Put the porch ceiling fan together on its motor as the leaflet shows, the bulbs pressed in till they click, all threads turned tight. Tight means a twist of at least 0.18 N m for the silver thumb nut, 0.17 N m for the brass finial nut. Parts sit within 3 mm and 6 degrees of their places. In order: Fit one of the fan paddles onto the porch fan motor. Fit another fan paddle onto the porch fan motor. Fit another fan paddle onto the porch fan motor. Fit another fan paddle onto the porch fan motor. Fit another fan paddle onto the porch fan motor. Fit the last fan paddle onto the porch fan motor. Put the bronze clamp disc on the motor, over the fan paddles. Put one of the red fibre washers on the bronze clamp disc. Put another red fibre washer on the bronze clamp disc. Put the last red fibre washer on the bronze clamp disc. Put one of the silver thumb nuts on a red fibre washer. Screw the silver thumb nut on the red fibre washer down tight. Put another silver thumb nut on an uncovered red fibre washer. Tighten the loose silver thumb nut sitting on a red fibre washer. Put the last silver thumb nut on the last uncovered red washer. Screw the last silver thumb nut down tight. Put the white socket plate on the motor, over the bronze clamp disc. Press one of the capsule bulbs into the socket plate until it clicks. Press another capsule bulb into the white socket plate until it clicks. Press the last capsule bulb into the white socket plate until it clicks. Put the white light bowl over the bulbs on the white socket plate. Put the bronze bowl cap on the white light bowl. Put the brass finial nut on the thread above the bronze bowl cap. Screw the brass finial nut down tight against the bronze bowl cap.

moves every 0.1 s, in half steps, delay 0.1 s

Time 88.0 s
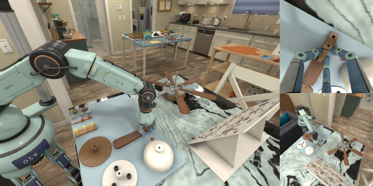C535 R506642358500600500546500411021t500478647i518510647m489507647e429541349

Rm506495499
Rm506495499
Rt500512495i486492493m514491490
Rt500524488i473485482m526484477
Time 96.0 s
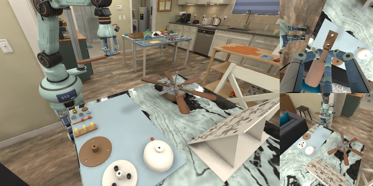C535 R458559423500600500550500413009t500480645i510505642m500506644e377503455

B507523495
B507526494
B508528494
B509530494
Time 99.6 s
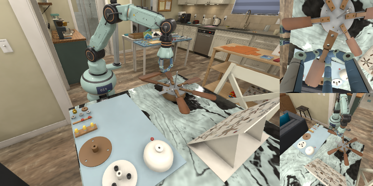C535 R538592432499600500540501408009t500480645i510505642m500506644e461514472

R530604488
R518594491
R509574496
R503556497
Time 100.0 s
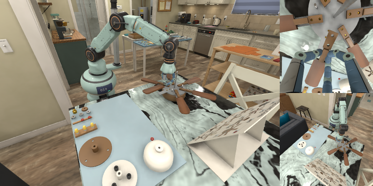C535 R543614430500600500539501408009t500480645i510505642m500506644e470524468

R500530500
hold
hold
hold
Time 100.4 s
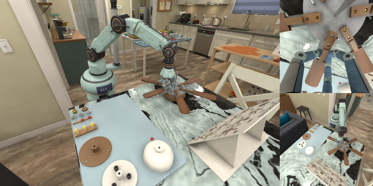C535 R544620430500600500539500408009t500480645i510505642m500506644e472526467

R497508503
R494514508500502500500
R494518510500504500500
R494520510
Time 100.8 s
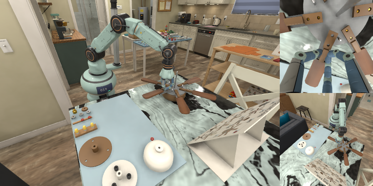C535 R543622431500600500538500408009t500480645i510505642m500506644e471526467

R497518505
R499512502
R500512500
R500512500
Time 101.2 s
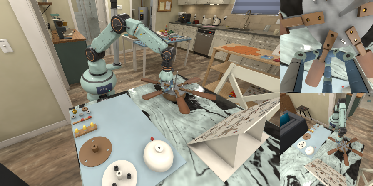C535 R542626432500600500538500407009t500480645i510505642m500506644e472526467

R500510500
R500508500
hold
hold
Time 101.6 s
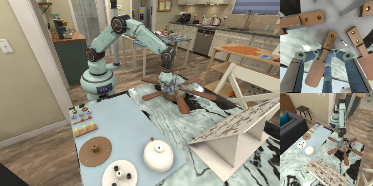C535 R542627432500600500538500407009t500481645i510506642m500506644e472527467

R500504500t500515493i485491490m515488487
Rt500499500i499500500m501500500
R500502500498498500500t500498500i502501500m498501500
R500502500498496500500t500496500i503502500m497501500
R500500500500494500500t500494500i505503501m488504500
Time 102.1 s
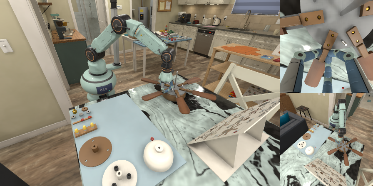C535 R542627432500600500538500408012t500478646i511507643m499508645e472527467

R502498500t500492500i507504502m481507501
R502498500500496500500t500496501i507504503m481505502
R504498499500494500500t500502501m489502502
R504498501500492500500i503502502m493500502
